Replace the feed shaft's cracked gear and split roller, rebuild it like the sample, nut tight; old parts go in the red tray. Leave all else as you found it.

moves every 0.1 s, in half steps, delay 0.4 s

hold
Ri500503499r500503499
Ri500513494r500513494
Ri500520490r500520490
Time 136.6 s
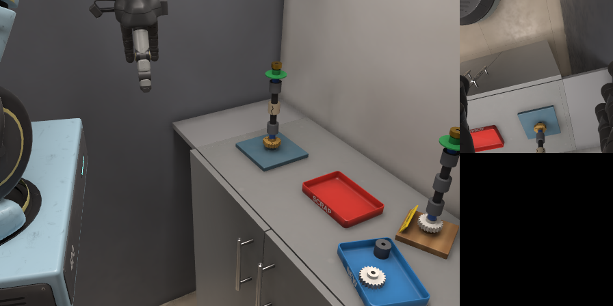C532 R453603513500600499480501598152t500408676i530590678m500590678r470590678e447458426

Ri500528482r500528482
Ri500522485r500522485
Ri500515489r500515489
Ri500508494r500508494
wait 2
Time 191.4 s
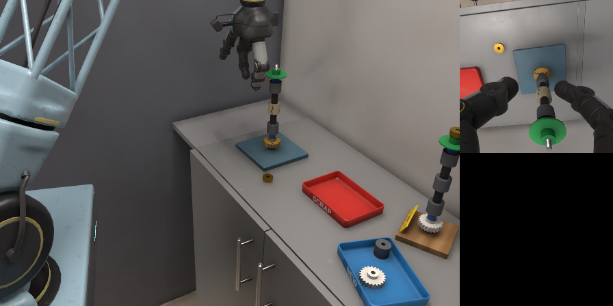C532 R516611527500600500469500595042t500466676i530625657m500532678r470624657e469500430

hold
hold
hold
R502500499
hold
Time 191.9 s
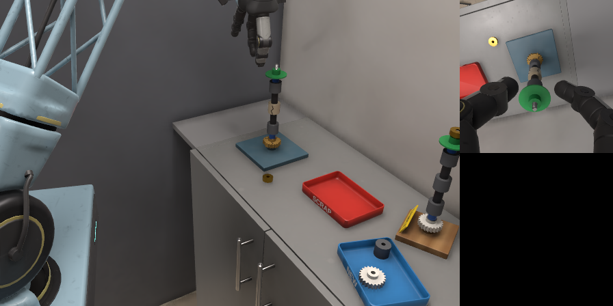C532 R521602535500600500480500598042t500466676i530625657m500532678r470624657e470504434

R503500500t500502500m500497500
R515506503t500505500m500494500
R531514505
R552526509t500505500m500494500
R562534511t500505500m500494500
R550538510t500505500m500494500
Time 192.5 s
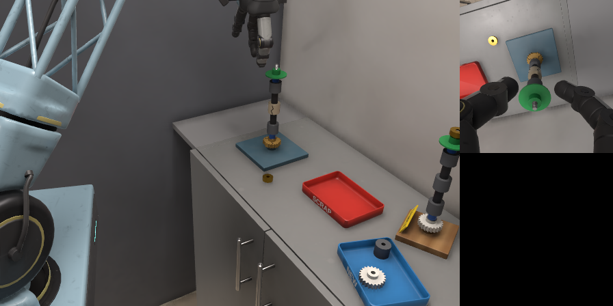C532 R521602535500600500480500598042t500467676i530625657m500532678r470624657e470505435

R528534505t500505500m500494500
R507520502t500505500m500494500
Rt500505500m500494500
Rt500501500m500498500
Rt500502499i500499501m500495498r500499501
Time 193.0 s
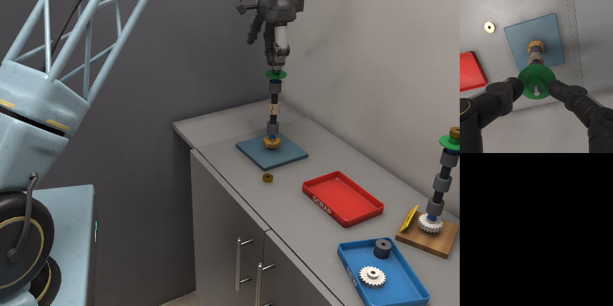C532 R532609537500600500480500598026t500474676i530625657m500523679r470624657e477512439

Rt500505498i500495504m500491496r500493506
Rt500506497i500493506m500489495
Rt500507498i500493506m500489496r500492506
Ri500492506r500492506
Ri500492506r500492506
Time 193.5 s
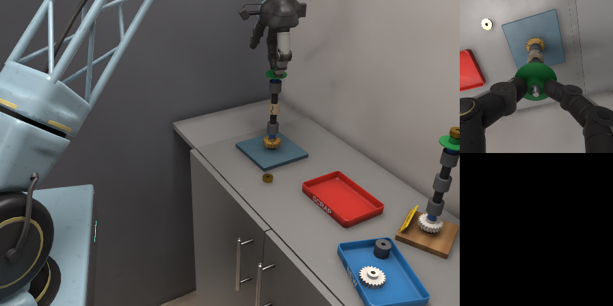C532 R533611538500600500480500598018t500477676i530625657m500518679r470624657e478513440

Ri500492506r500492505
R502488499i500492505r500492505
R502468499i500492505r500492505
R500452497r500492505
R500446497i500494503r500492505
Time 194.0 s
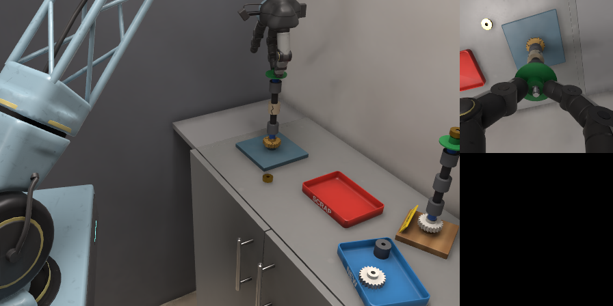C532 R533611538500600500480500598016t500478675i530615665m500517678r470614665e478513440

R497458490498494501500
R489474475498488501500i500495502r500496502
R479492450500474500500i500495502
R474508423500458500500i500495502
R482532413500446500500i500495502r500498500
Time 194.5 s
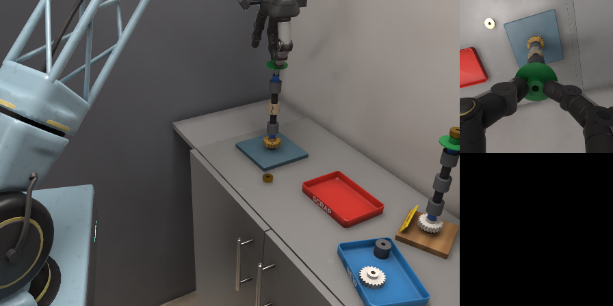C532 R533605537500600500480500598016t500479676i530605672m500517678r470603673e477511438

R495560420500444500500
R506582432500448500500r500498501
R511590438498456501500
R509590440498466501500
R508590438500474500500
